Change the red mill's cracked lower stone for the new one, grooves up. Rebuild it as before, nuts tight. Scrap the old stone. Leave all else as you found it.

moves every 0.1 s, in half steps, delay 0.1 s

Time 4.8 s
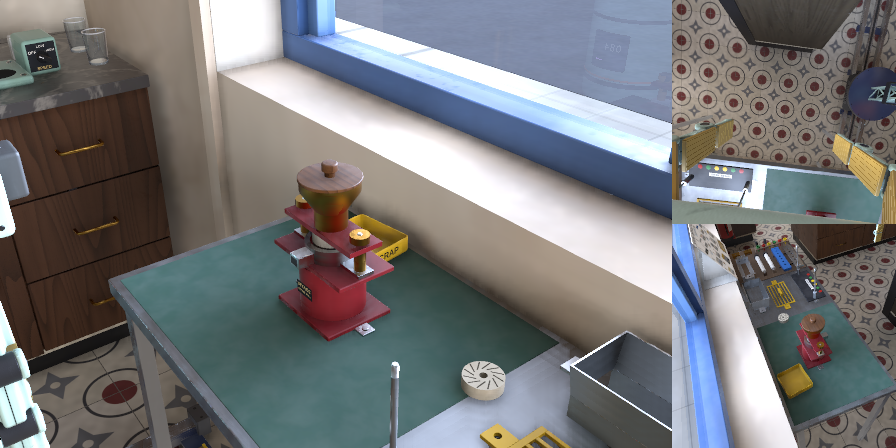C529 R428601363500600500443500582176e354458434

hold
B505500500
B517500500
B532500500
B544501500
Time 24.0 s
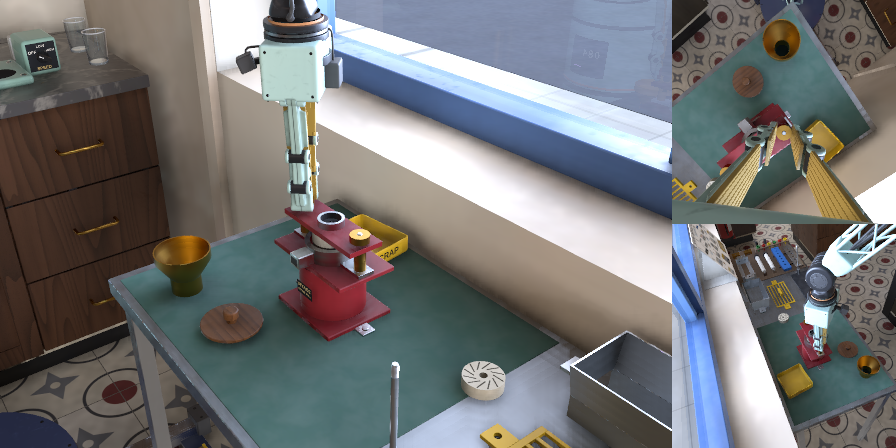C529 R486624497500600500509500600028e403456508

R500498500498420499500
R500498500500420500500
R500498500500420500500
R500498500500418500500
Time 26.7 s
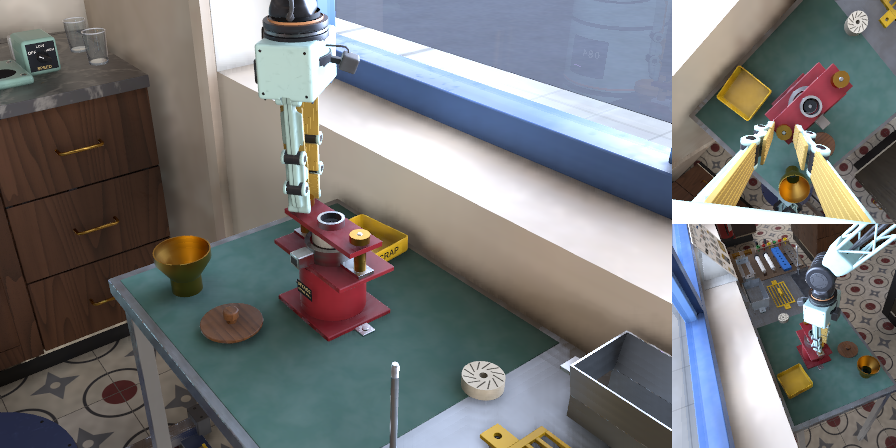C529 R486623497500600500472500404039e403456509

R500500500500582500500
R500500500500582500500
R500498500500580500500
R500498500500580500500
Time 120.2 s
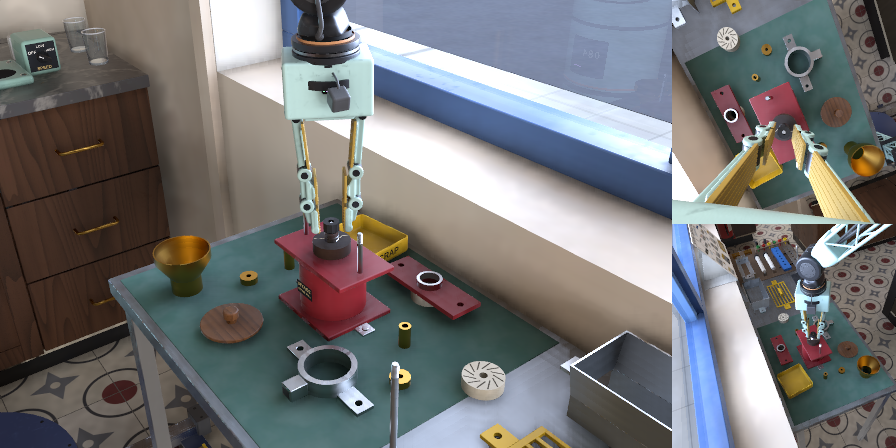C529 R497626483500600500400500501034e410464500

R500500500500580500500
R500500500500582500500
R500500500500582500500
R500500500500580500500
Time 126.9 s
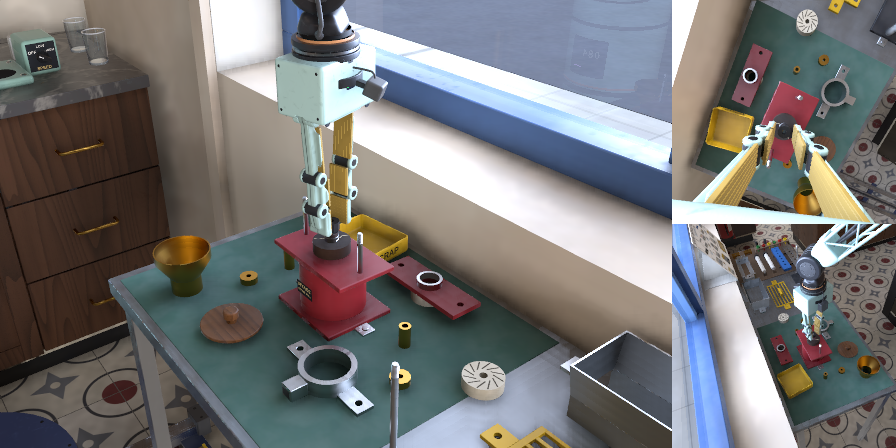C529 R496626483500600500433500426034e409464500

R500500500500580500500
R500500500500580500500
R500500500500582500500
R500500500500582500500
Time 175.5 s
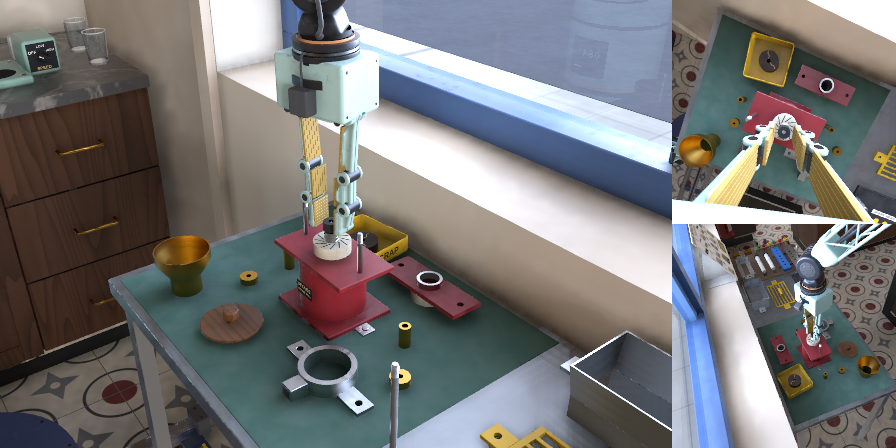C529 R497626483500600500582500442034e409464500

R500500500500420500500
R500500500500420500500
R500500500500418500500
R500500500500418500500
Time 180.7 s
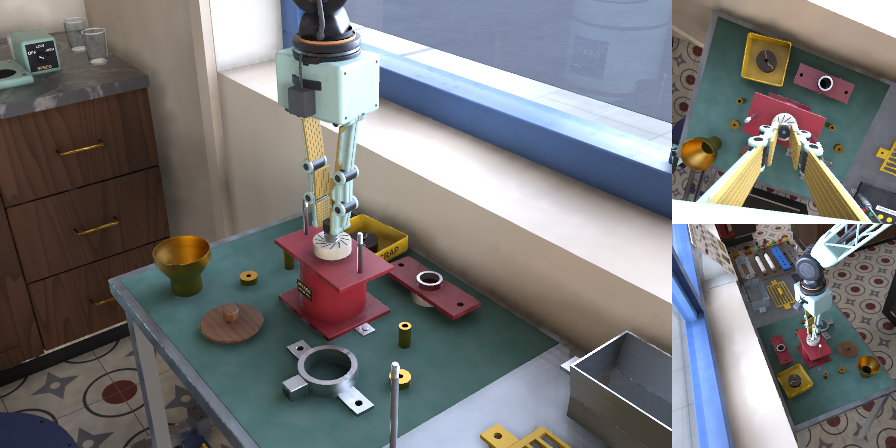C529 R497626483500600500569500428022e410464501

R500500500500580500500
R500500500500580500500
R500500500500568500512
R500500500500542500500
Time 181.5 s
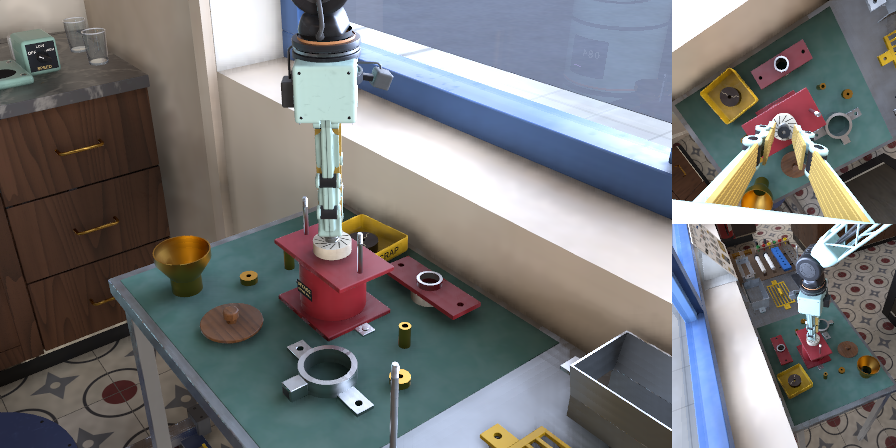C529 R496626483500600500495500400034e410464500

hold
R500500500500466500500
R500500500500432500500
R500500500500418500500
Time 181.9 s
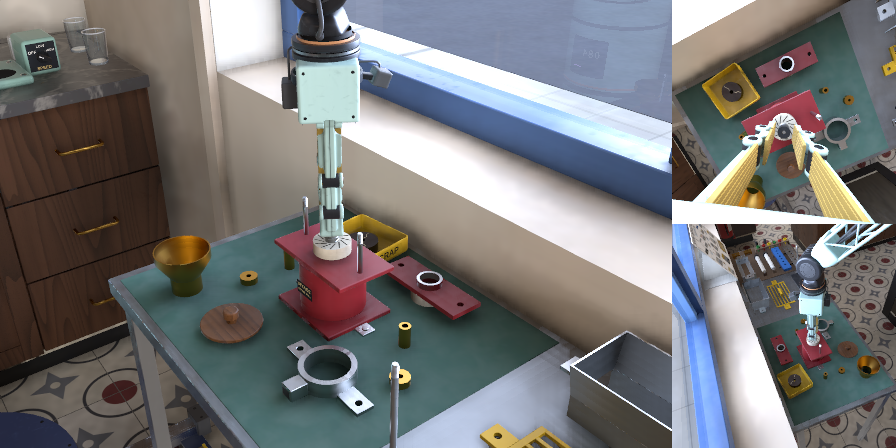C529 R496626483500600500511500401034e410464501

R500500500500418500500
R500500500500420500500
R500500500500420500500
R500500500500418500500
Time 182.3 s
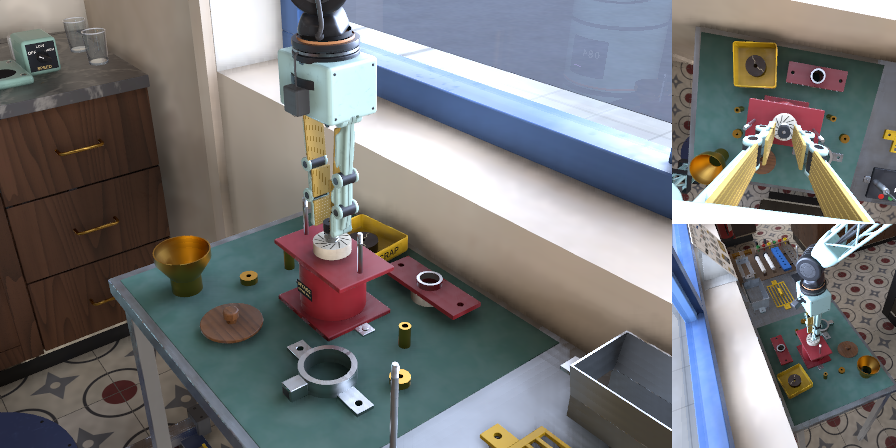C529 R496626483500600500566500425034e409464501

R500500500500418500500
R500500500500420500500
R500500500500420500500
R500500500500420500500
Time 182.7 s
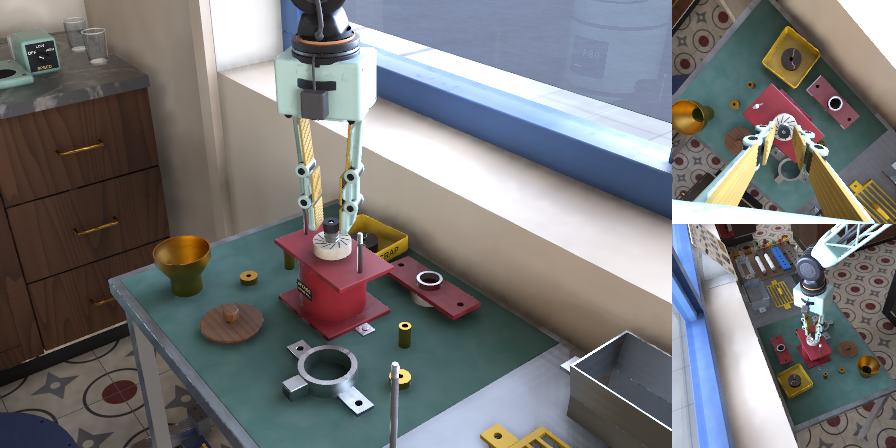C529 R497626483500600500597500476034e409464501

R500500500500418500500
R500500500500418500500
R500500500500420500500
R500500500500420500500
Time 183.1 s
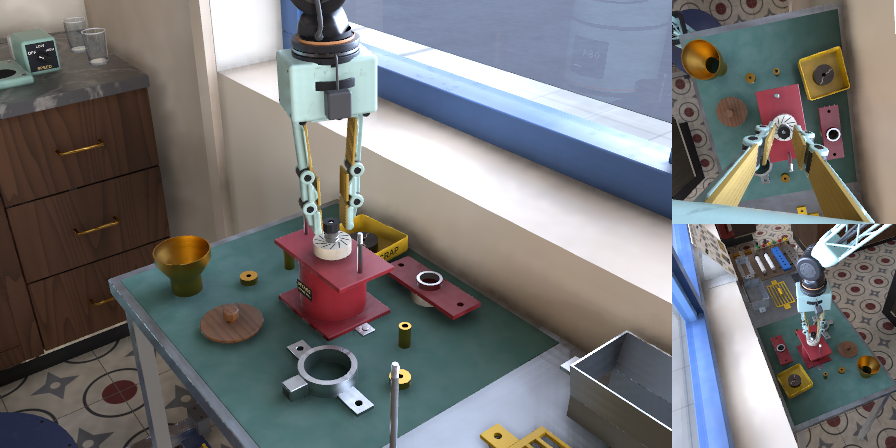C529 R497626483500600500593500536034e409464500

R500500500500418500500
R500500500500418500500
R500500500500420500500
R500500500500420500500
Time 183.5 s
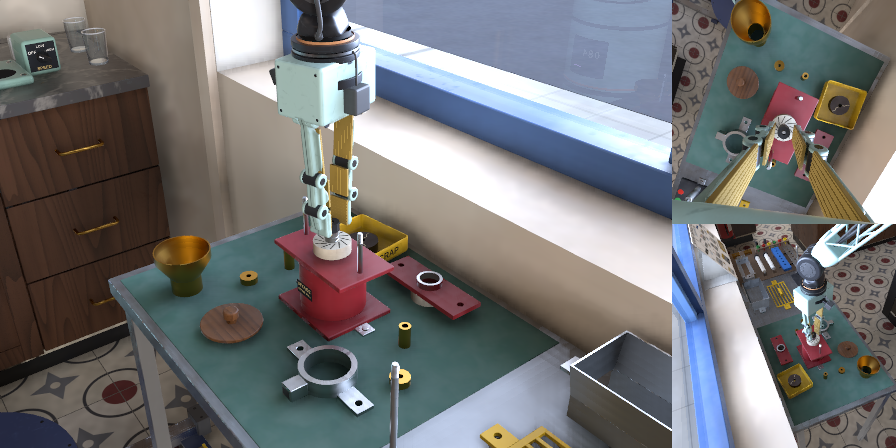C529 R497626483500600500556500583034e409464500

R500500500500420500500
R500500500500418500500
R500500500498420499500
R500500500498420499500
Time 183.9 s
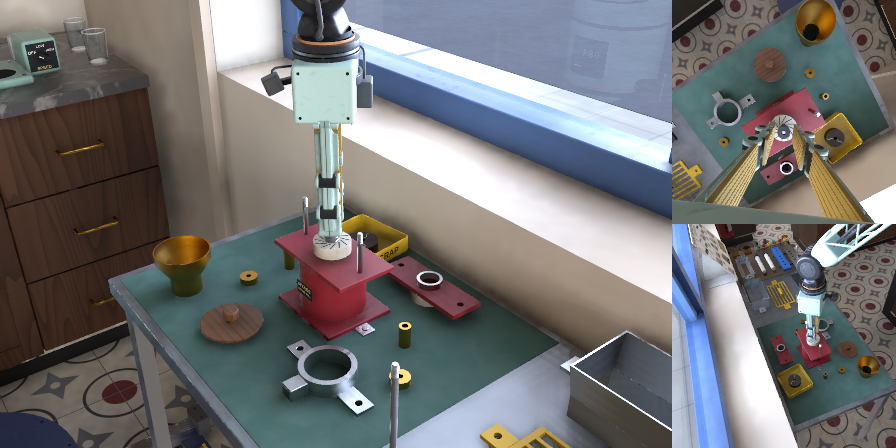C529 R497626483500600501500499600034e409464500

R500500500500418500500
R500500500500418500500
R500500500500420500500
R500500500500420500500
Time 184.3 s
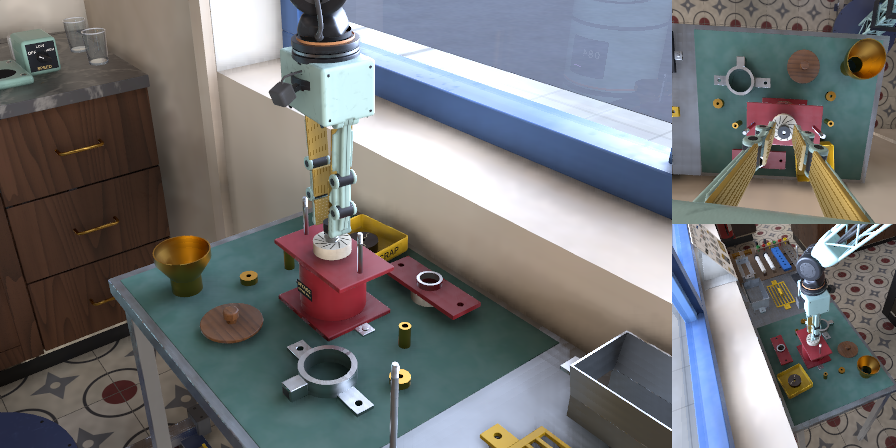C529 R497626483500600500443500582034e409464500

R500500500500418500500
R500500500500418500500
R500500500500420500500
R500502500500428500466
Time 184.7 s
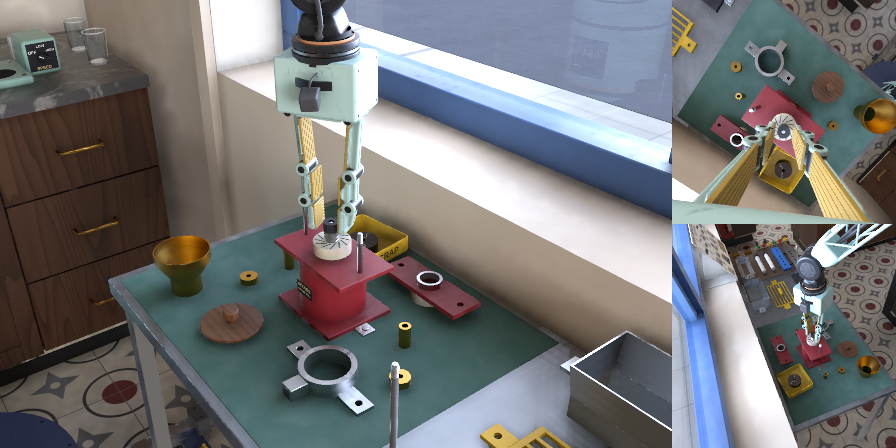C529 R496626483500600500406500535034e409464500

R500500500500452500500
R500498500498488499500
R500500500500534500500
R500500500500566500500
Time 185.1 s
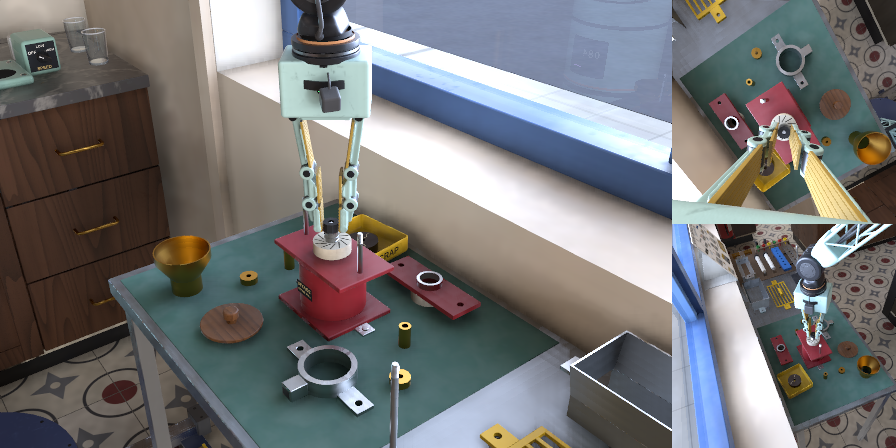C529 R497626483500600500401500511023e409464500

R500500500500580500500
R500500500500582500500
R500500500500582500500
R500500500500582500500
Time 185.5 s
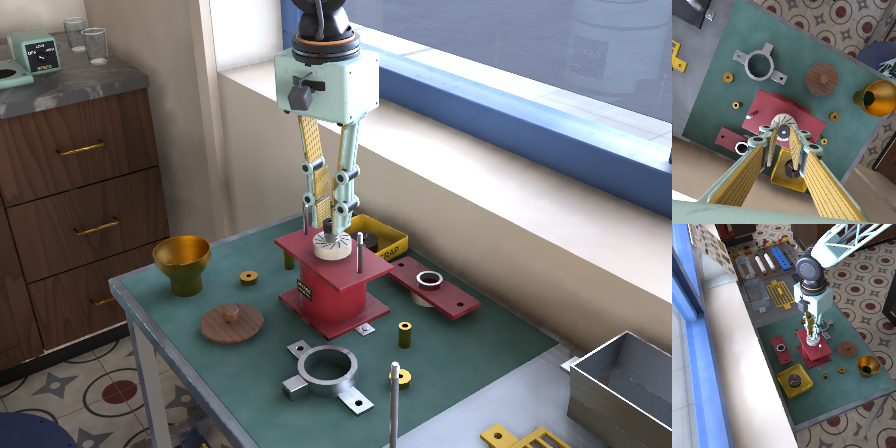C529 R497626483500600500423500564023e409464501

R500500500500582500500
R500500500500580500500
R500500500500582500500
R500500500500582500500
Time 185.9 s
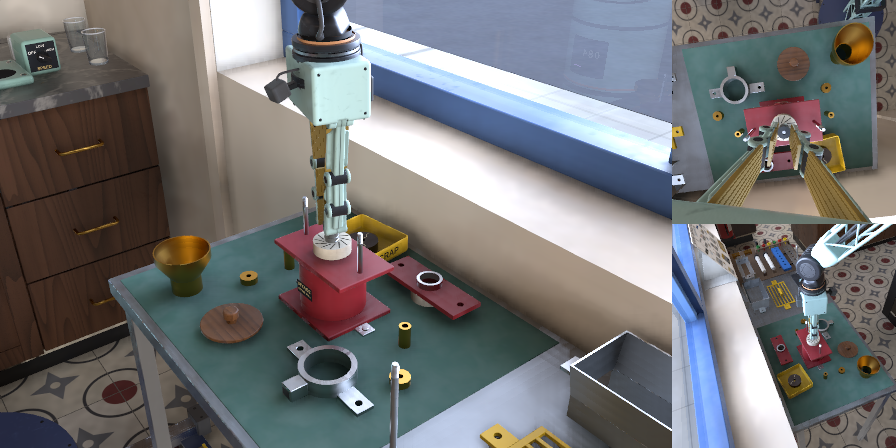C529 R497626483500600500473500596023e410464500

R500500500500580500500
R500500500500580500500
R500500500500582500500
R500500500500582500500
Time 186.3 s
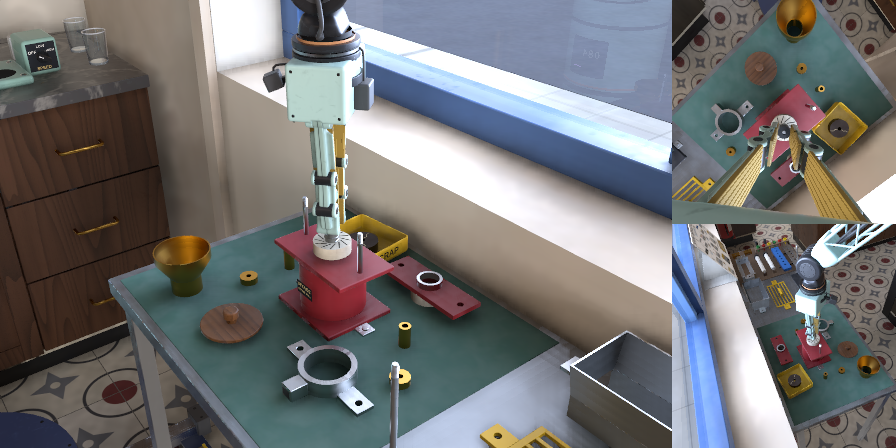C529 R497626483500600500533500594023e410464500

R500500500500580500500
R500500500500580500500
R500500500500582500500
R500500500500582500500
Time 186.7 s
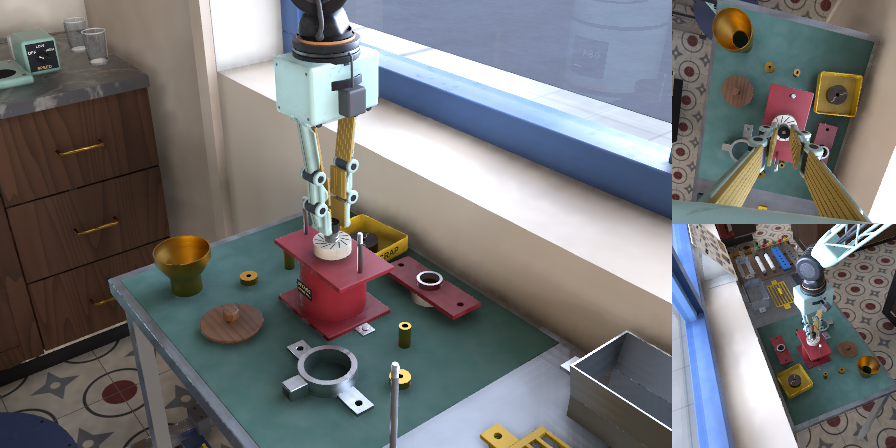C529 R497626483500600500581500559023e410464500

R500500500500582500500
R500500500500580500500
R500500500500580500500
R500500500500580500500
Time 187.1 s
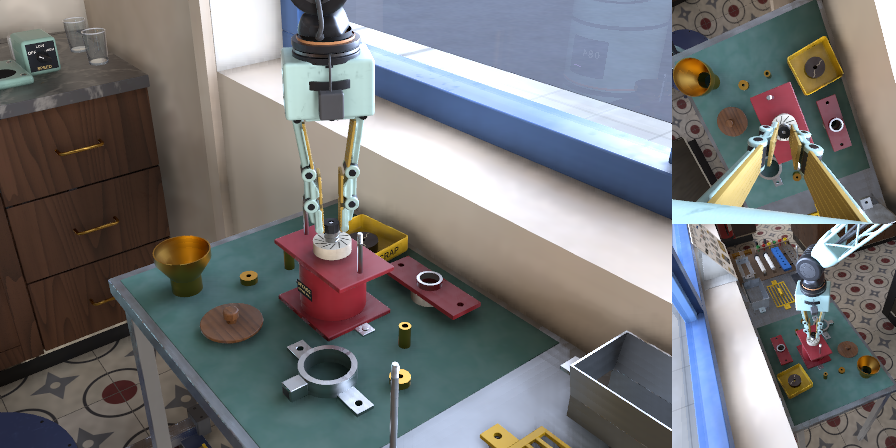C529 R497626483500600500600500502023e410464500

R500500500500582500500
R500500500500582500500
R500500500500582500500
R500500500500580500500
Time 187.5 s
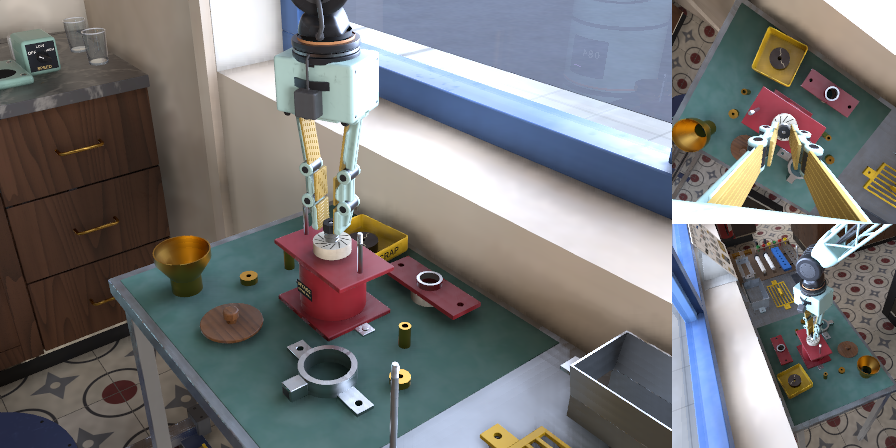C529 R497626483500600500583500445023e410464501

R500500500500580500500
R500500500500580500500
R500500500500582500500
R500500500500582500500
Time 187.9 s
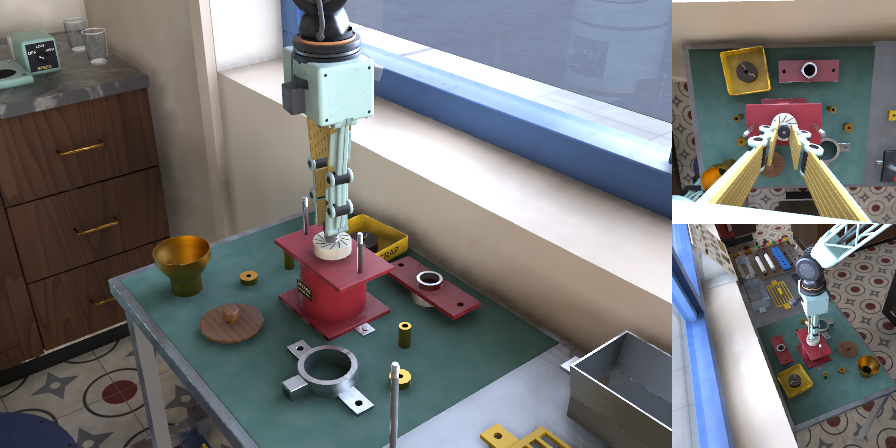C529 R497626483500600500538500407023e410464501

R500500500501568498511
R500500500501542498500
R500500500500520500500
hold
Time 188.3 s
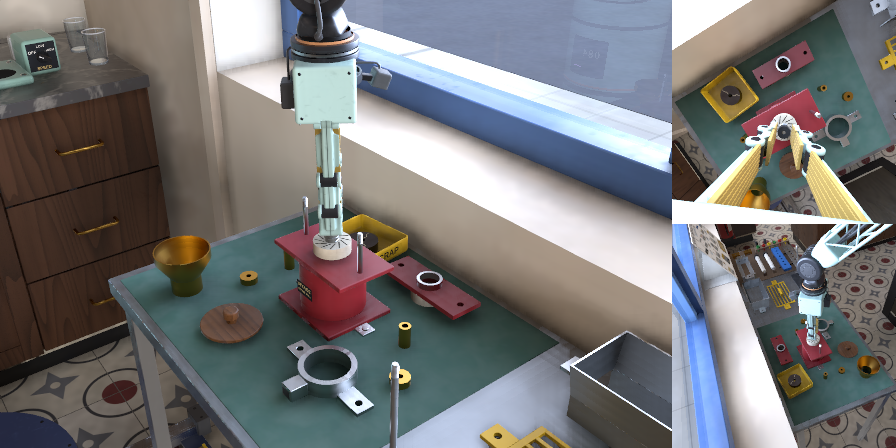C529 R497626483500600500496500400034e409464500

hold
hold
hold
R500500500500466500500
R500500500500432500500
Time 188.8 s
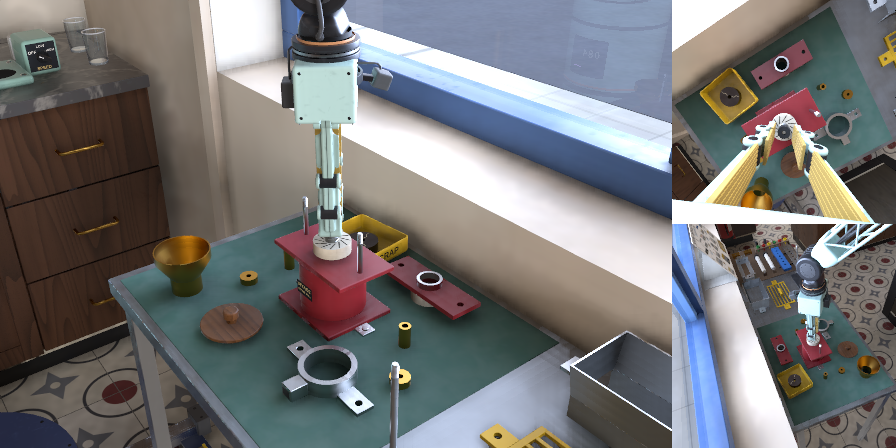C529 R497626483500600500497500400034e410464501

R500500500500418500500
R500500500500418500500
R500500500500420500500
R500500500500420500500
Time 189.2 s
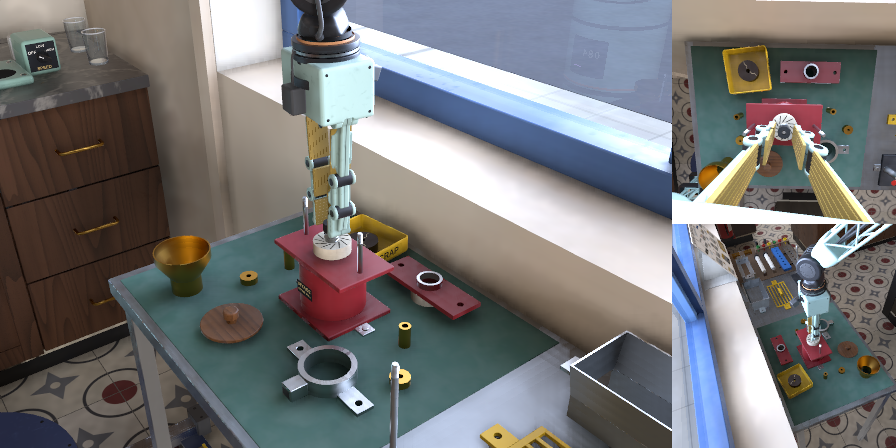C529 R497626483500600500554500416034e410464501

R500500500500418500500
R500500500500418500500
R500500500500420500500
R500500500500420500500
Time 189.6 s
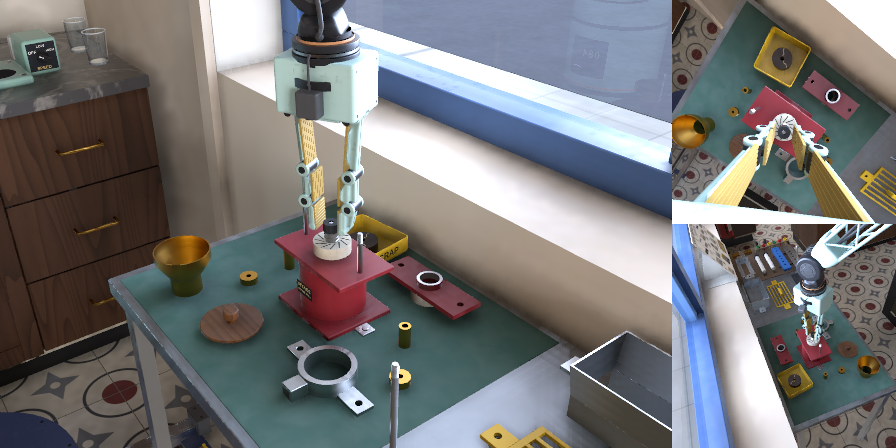C529 R497626483500600500592500462034e410464501

R500500500500418500500
R500500500500418500500
R500500500500420500500
R500500500500420500500
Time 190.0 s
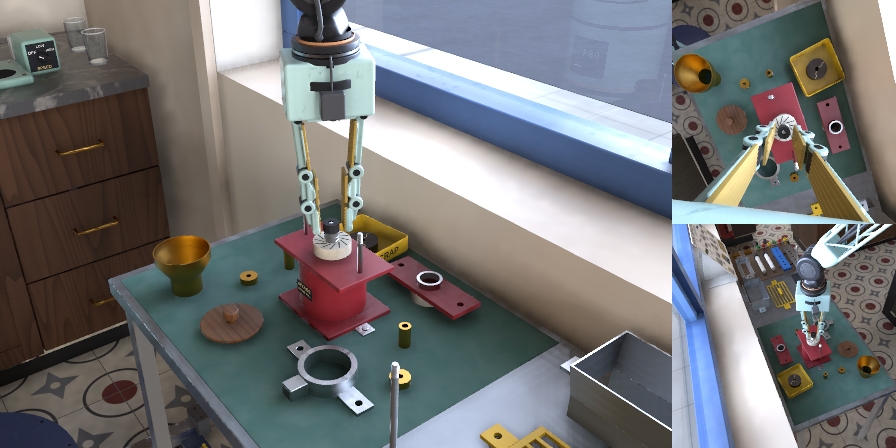C529 R497626483500600500598500521034e410464500

R500500500500420500500
R500500500500418500500
R500500500500418500500
R500500500500420500500
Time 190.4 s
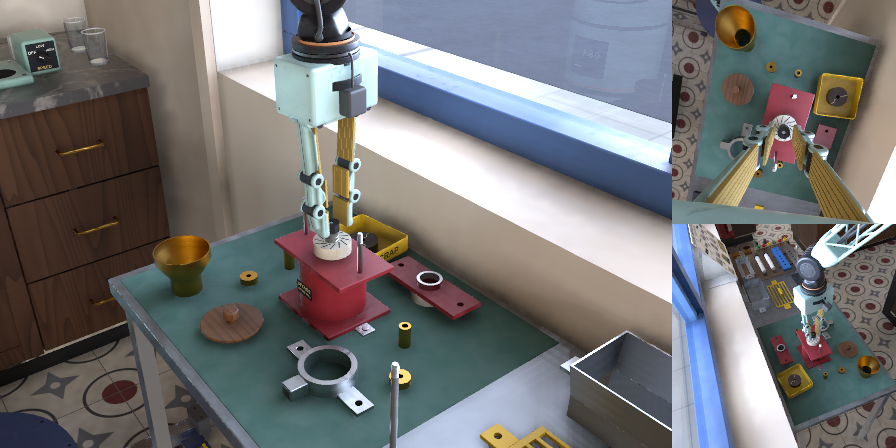C529 R497626483500600500568499573034e410464500

R500500500500420500500
R500500500500418500500
R500500500498420499500
R500500500498420499500
